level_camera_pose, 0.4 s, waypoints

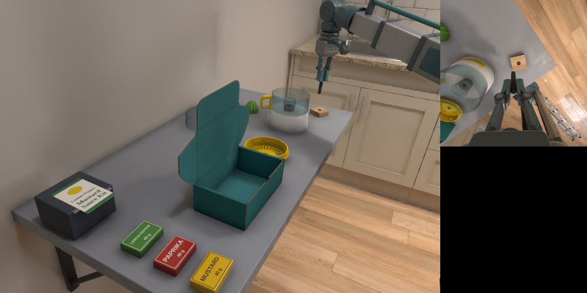R 382 375 1210, 0 100 0, 94 0 35, 11. Base. Camera 1408, 1 49 87, 100 -2 0
R595594552500600500594500535011 B500500500

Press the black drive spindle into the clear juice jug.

R571580535500600500594500535000
